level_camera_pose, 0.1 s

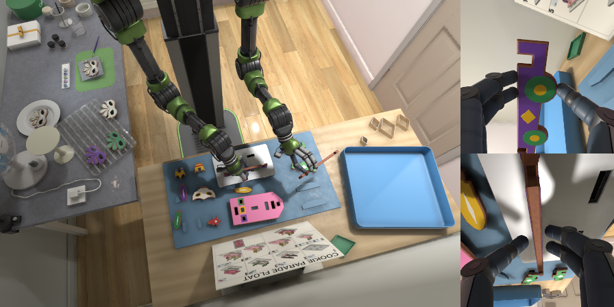R 53 1112 394, 40 91 14, -26 -4 96, 20, tips 0 -20 145, 12 18 146, -12 18 147. L 294 976 346, 57 11 -81, -15 99 2, 45, tips 0 32 145, 12 -31 147, -12 -31 147. Base. Camera 1172, -1 92 39, 100 1 0
R513778349540591514474496596020t500500500i500500500m500500500 L574744337557511419485599502045t500500500i500500500m500500500 B500500500

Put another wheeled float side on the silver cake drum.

R512775348540591514474497596021 L567746335545512411500599514030t500493499i500506499m500506499
